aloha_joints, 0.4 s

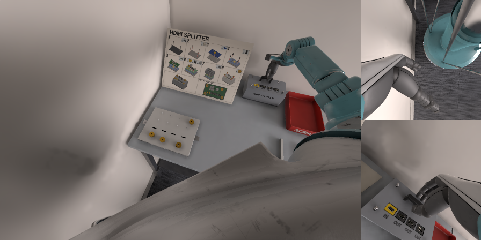R joints 27 59 -10 54 44 -58 24, 434 -696 970, -7 5 -100, 69 -72 -9, 23, tips 15 28 124, 21 66 125, 4 65 125. L joints -34 12 -9 80 10 -49 7, -22 256 644, -71 0 -70, -70 3 71, 96, tips 15 12 123, 21 -106 124, 4 -106 125. Torso joints 436. Base. Head -26 57. Camera 95 -30 1479, 49 -23 -84, -43 -90 0
[-0.596, 0.214, -0.160, 1.389, 0.168, -0.863, 0.114, 1.00, 0.015, 0.012, 0.123, 0.021, -0.106, 0.124, 0.004, -0.106, 0.125, 0.469, 1.035, -0.166, 0.939, 0.765, -1.006, 0.423, 0.24, 0.015, 0.028, 0.124, 0.021, 0.066, 0.125, 0.004, 0.065, 0.125, 0.436, 0.000, 0.000, 0.000, -0.445, 1.001]

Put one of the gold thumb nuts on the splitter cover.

[-0.596, 0.214, -0.160, 1.389, 0.168, -0.864, 0.114, 1.00, 0.015, 0.012, 0.123, 0.021, -0.106, 0.124, 0.004, -0.106, 0.125, 0.309, 1.114, -0.095, 1.139, 0.802, -1.068, 0.538, 0.24, 0.015, 0.027, 0.125, 0.021, 0.066, 0.125, 0.005, 0.066, 0.125, 0.436, 0.000, 0.000, 0.000, -0.443, 1.001]
